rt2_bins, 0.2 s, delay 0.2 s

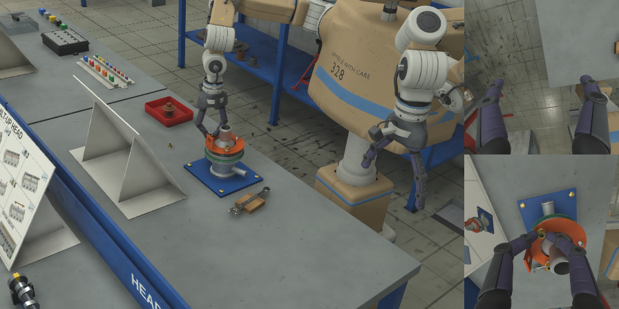R 402 -246 139, 0 0 -100, -99 10 0, 10, tips 0 -13 146, 0 13 147. L 372 428 382, 0 0 -100, 0 -100 0, 126, tips 0 75 146, 0 -74 147. Base. Camera 1099 991 961, -45 -72 -53, -87 50 6

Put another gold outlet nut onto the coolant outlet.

0 129 125 140 128 128 126 207 128 126 128 128 129 128 128 128 128 128 128 128 0 128 128 128 128 128 128 128 128 128
